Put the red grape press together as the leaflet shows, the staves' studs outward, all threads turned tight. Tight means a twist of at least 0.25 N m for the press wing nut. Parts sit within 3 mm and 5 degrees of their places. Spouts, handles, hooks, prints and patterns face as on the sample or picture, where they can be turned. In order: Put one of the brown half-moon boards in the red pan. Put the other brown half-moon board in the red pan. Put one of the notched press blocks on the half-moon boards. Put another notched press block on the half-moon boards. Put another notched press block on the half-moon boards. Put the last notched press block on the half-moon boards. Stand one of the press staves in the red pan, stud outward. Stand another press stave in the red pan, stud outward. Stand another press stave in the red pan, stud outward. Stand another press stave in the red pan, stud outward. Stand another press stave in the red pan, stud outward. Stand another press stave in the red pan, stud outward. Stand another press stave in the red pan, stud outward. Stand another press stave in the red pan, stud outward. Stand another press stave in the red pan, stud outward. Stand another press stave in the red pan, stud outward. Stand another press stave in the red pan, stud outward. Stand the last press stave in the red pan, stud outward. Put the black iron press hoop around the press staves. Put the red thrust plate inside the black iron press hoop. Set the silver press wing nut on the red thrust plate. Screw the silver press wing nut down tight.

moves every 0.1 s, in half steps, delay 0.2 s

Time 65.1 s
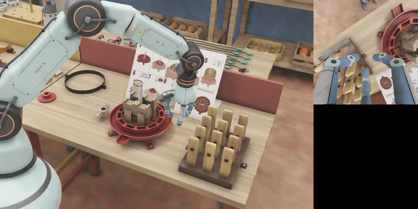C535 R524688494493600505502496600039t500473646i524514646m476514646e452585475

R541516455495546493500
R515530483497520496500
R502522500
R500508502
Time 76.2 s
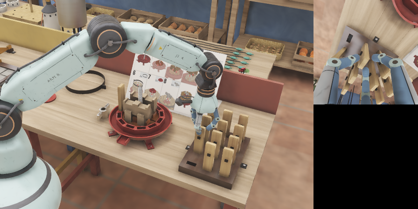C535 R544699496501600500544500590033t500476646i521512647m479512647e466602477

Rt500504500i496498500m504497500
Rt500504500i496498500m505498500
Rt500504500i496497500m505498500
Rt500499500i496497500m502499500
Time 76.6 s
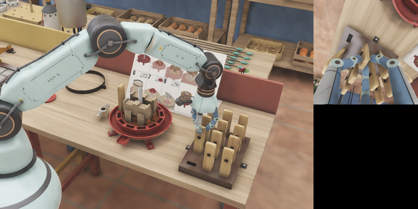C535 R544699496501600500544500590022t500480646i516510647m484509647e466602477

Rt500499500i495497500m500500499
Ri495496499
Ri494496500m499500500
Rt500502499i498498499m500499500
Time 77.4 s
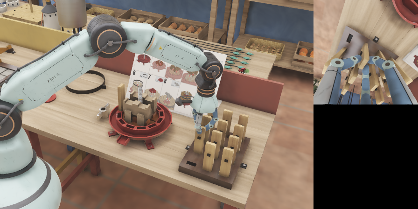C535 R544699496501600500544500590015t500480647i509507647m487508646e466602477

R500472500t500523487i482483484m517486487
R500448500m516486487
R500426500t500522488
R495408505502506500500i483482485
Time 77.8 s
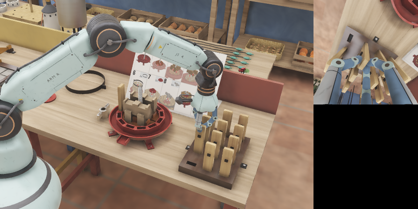C535 R544697496501600500544500590007t500482646i504506644m493506643e465601477

R485394517502516500500
R466402540500534502500i484481485m515485488
R442428565500556502500
R427454583500570502500
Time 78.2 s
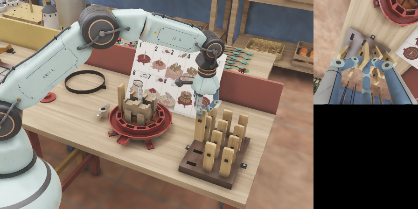C535 R543677498501600501549499587007t500482646i504506644m493506643e460593476

R422470590500576502500
R420480593501580504500t500523487i485481485m514485488
R420482591501582504500
R418482591500582502500
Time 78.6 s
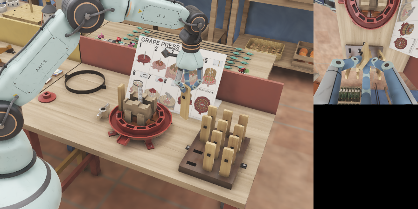C535 R528666515501600501584499554007t500482646i504506644m493506643e449585481

R417480587500580502500i486480485m513485488
R415480583503582504500
R410480582503582504500
R403482575500582502500t500524486i487480485m512485489
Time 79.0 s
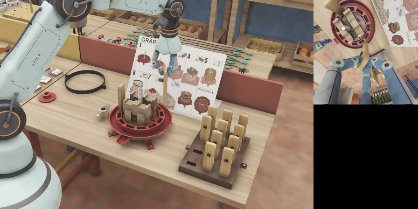C535 R510662535500600501600500496007t500482646i504505644m493506643e439580487

R397484562500580502500
R402500547501572504500
R418528532501558504500i488479486m511485490
R444550520500538502500
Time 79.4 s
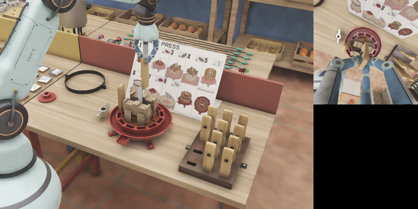C535 R490658551500600502580501440007t500481646i505505644m493505643e428575491

R469560509500522502500
R485562505500510502500
R494558501502504500500t500525486i489479487m510485491
R498548500502502500500
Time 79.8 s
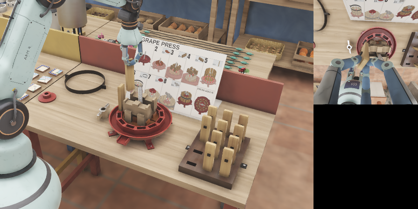C535 R476667556500600503557502418007t500481646i505505644m493505643e423574492

R500542500
R500532500
hold
Rt500525485i490479487m509484491
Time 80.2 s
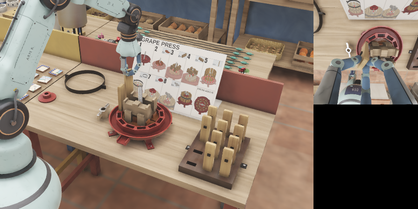C535 R475679556499600503556503417007t500481646i505505644m493505644e425577495

hold
hold
hold
Rt500526485m507484491
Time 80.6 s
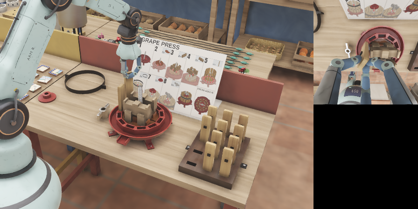C535 R475680556499600503556503417007t500481646i505505644m493505644e425577495

hold
hold
R502504500496498501500
R504512499492498501500i490480488m507483491
R502524500
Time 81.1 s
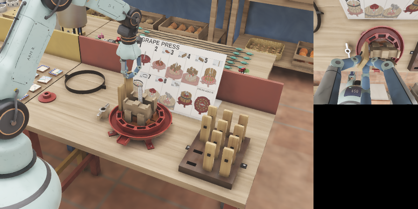C535 R475680556499600503556503417007t500481646i505504644m493505644e425577495

R500536500
R500540500
R500538500
R500522500
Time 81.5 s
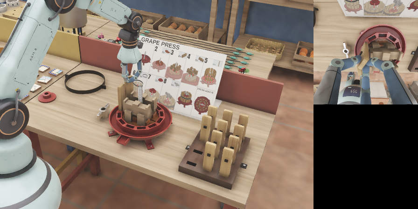C535 R476687556499600500557501418007t500481646i505504644m493504644e428580499

hold
hold
R500500500t500521489i490488491m507491494
R500502500t500507497i497495498m502496498
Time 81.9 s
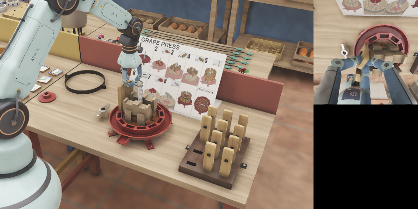C535 R476690556499600500557501418007t500481646i505504644m493504644e428581500

Rt500499500i501500500m499500500
R500498500t500496500i503501500m497501500
R500480500t500495500i505502500m496502500
R500456500t500490500i518508501m486508502
R500430500t500491500m486507502
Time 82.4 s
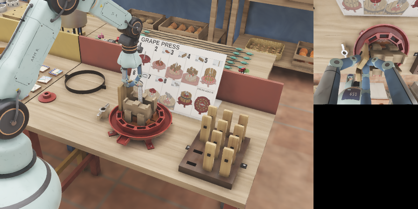C535 R476690556499600500557501418013t500477647i506506645m491506644e428581500

R500420500t500497500m489506502
R500450500t500503500i505503501
Ri502501501
hold
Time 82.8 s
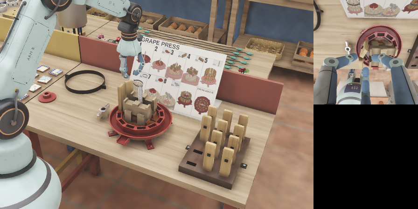C535 R476675556499600500557501418039t500470647i522513646m478513646e425577496

R500502500
hold
hold
hold
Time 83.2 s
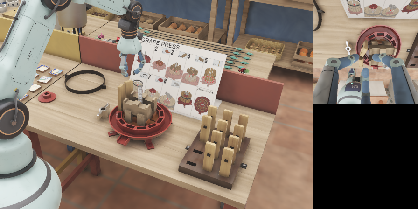C535 R476675556499600500557501418038t500473647i524514647m477513646e425576495

hold
B503498500
B510491500
B520483500
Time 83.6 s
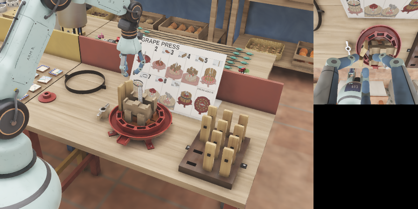C535 R476675556499600500557501418038t500473647i524514647m477513646e425576495

B528476500
B533471499
B535469499
B534469500
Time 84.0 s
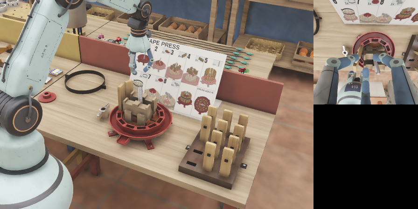C535 R487675561499600500557501418038t500473647i524514647m477513646e434576499

B531473500
B525478500
B517485500
B508493500
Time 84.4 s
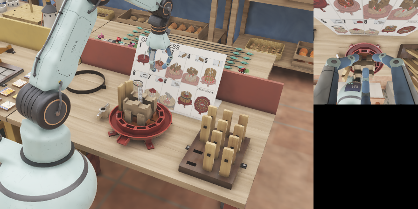C535 R505675568499600500556501417038t500473647i524514647m477513646e452576507

hold
hold
hold
hold
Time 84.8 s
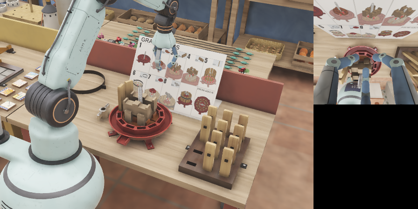C535 R509675570499600500556501417038t500473647i524514647m477513646e458576509

hold
hold
hold
hold
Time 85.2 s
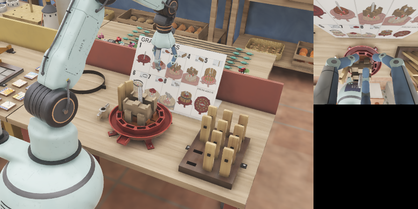C535 R509675570499600500556501417038t500473647i524514647m477513646e458576509

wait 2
R507486491500490500500
R517478479500476500500
R537490453502452500500
R553512430502428500500
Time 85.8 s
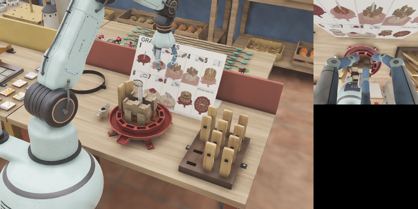C535 R509674569499600500559501419038t500473647i524514647m477513646e458576509

R561522417502414500500
R563524416500410500500
R563522418500412498500
R563522418502410498500
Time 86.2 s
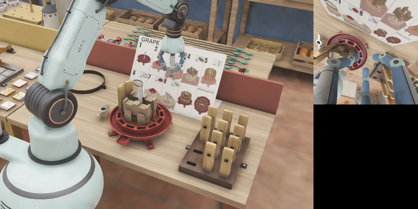C535 R519675555499600500590501456038t500473647i524514647m477513646e461574503

R563522416500410498500
R563524416500410498500
R563524418500410498500
R563522418500410498500
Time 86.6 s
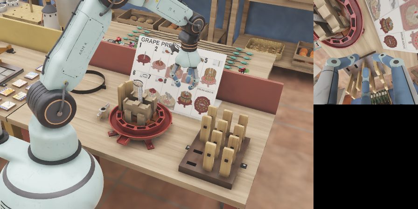C535 R533680537500600500598500521038t500473647i524514647m477513646e467575498

R561522419500412498500
R558526425500418498500
R538534451498446498500
R515538481498478498500
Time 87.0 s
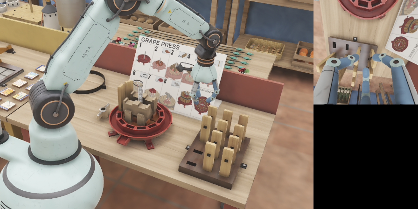C535 R547685519501600500565499576038t500473647i524514647m477513646e475578492

R502524498
R498508500500500500500
hold
hold
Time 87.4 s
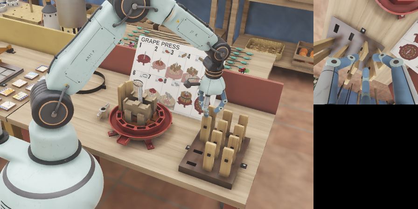C535 R552691513501600500544500590038t500473647i524514647m477513646e480582491

R498516502
R496530503
R498534500500498500500
R500532500
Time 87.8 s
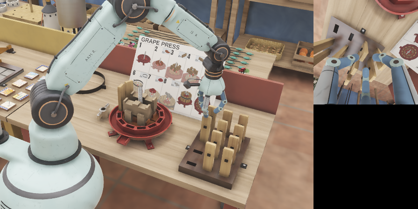C535 R552693513501600500544500590038t500473647i524514647m477513646e481582491

R500520500
hold
hold
Rt500505500i496497500m504498500
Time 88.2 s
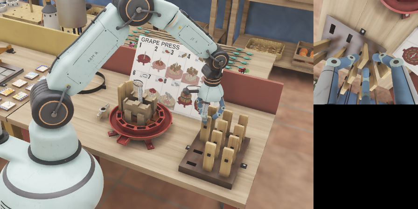C535 R551699513501600500543500590038t500473647i524514647m477513646e483585492

hold
Rt500505500i495497500m504498500
Rt500505500i495497500m504498500
Rt500505500i495498500m504498500
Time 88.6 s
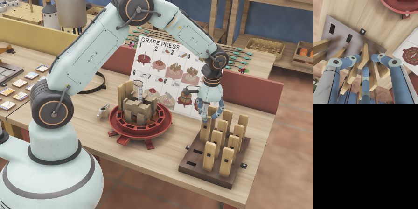C535 R551699513501600500543500590030t500478647i520511647m480512646e483585492

Rt500505500i495497500m504498500
Rt500505500i495497500m504497500
Rt500500499i499499500m504497500
Rt500500499m504497500
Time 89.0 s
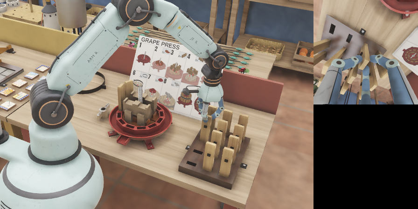C535 R551699513501600500543500590022t500482647i516510647m484510647e483585492

Ri501500499m505497500
Rt500505498i494496497m504497497
Rt500514494i483490491m513491491
Rt500521489i475485484m522486484
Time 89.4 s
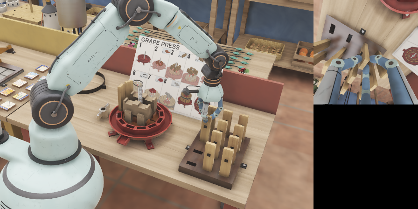C535 R551699513501600500543500590019t500481647i515509647m487508647e483585492

Rt500524487i477484483m522485483
R500496500i485485487m517485486
R500480500t500524487m515485487
R496462501500502500500t500522488i486484488m515484487
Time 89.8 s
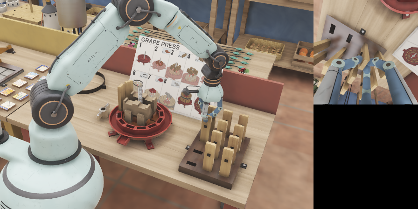C535 R551699513501600500543500590008t500483646i505507643m494507643e483585492

R474450500500508500500
R447446501500518500500
R415450500500528500500t500523487i487483488m514483487
R392454500500534502500
